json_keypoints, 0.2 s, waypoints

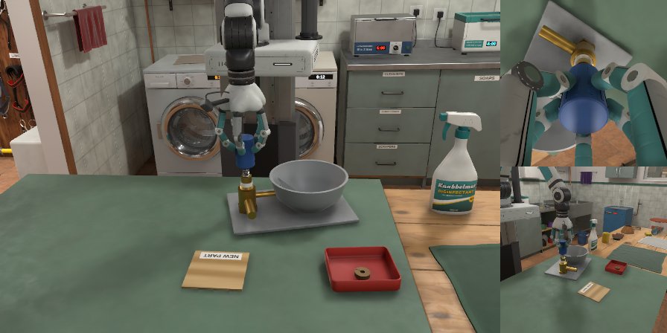R 518 96 188, 0 0 -100, -100 3 0, 37, tips 0 -27 146, 25 -9 146, 16 22 146, -16 21 146, -26 -8 146. Base. Camera 1451 334 568, -89 -22 -41, -22 98 -4
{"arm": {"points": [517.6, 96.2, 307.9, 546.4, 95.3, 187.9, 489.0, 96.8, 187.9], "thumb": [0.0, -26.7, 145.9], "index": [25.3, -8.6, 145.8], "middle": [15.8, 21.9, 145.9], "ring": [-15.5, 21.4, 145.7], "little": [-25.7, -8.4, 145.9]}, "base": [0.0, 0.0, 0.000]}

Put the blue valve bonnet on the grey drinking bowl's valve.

{"arm": {"points": [517.0, 96.5, 295.0, 538.6, 95.8, 175.0, 495.8, 97.0, 174.9], "thumb": [0.0, -14.7, 140.1], "index": [10.2, -2.6, 138.7], "middle": [6.0, 7.5, 137.3], "ring": [-5.8, 7.9, 137.1], "little": [-9.8, -4.2, 138.8]}}
